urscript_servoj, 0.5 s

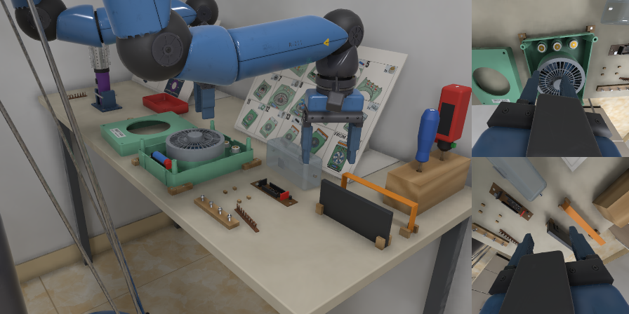R joints 8 4 91 0 -95 -60, 459 -270 116, 0 0 -100, 78 -62 0, 74. L joints -23 0 96 0 -96 7, 410 73 123, 0 0 -100, -28 -96 0, 44. Torso joints 805. Base. Camera -121 -743 451, 55 72 -42, 79 -61 0
servoj([0.1393, 0.0724, 1.5799, -0.0022, -1.6497, -1.0395]) # right
rq_move(55) # right
servoj([-0.4051, 0.0067, 1.6772, 0.0011, -1.6819, 0.1221]) # left
rq_move(137) # left
set_torso([0.805])
set_base([0.000, 0.000, 0.0000])

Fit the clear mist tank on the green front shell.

servoj([0.1347, 0.0726, 1.5806, -0.0038, -1.6507, -1.0351]) # right
servoj([-0.4017, 0.0057, 1.6785, 0.0025, -1.6818, 0.1189]) # left
set_base([-0.003, -0.040, 0.1543])
